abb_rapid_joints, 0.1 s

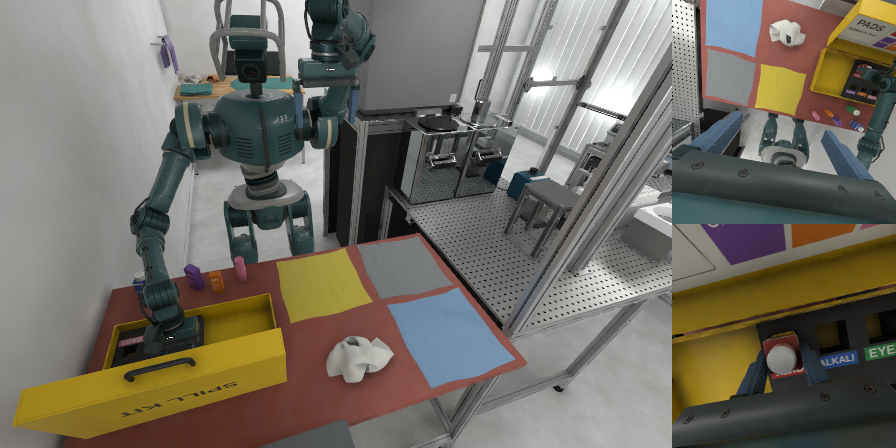R joints 46 28 -36 62 39 -79 14, 611 -304 74, 26 -1 -96, 0 -100 1, 42. L joints 152 10 -132 61 -27 105 -145, 445 111 606, 0 0 -100, 0 -100 0, 110. Torso joints 480. Base. Camera 1117 -89 843, -75 26 -60, 30 95 4
T_ROB_R: MoveAbsJ [45.8,27.9,-36.1,62.4,39.3,-78.6,14.5], vmax, fine, tool0;
T_ROB_R: g_MoveTo 41.6;
T_ROB_L: MoveAbsJ [152.3,9.7,-132.4,60.6,-27.3,104.5,-145.2], vmax, fine, tool0;
T_ROB_L: g_MoveTo 110.0;
Set_torso [479.9];
Set_base [0.0,0.0,0.0];

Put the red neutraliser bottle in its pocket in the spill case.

T_ROB_R: MoveAbsJ [46.1,27.7,-36.1,61.7,39.6,-78.7,14.1], vmax, fine, tool0;
T_ROB_R: g_MoveTo 55.6;
